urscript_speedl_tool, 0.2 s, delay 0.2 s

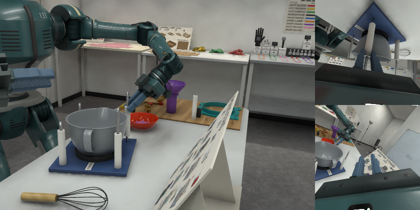R -216 132 579, 79 1 61, 44 -71 -55, 20. L -81 299 942, -66 66 -34, 45 0 -89, 18. Base. Camera 439, 1 29 96, 100 -4 0

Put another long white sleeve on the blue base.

speedl(in_tool([0.000, 0.000, 0.000, 0.00, 0.00, 0.00]), a=5) # right
rq_move(209) # right
speedl(in_tool([0.009, 0.000, 0.007, 0.00, 0.00, 0.00]), a=5) # left
rq_move(254) # left
set_base([0.000, 0.000, 0.00])
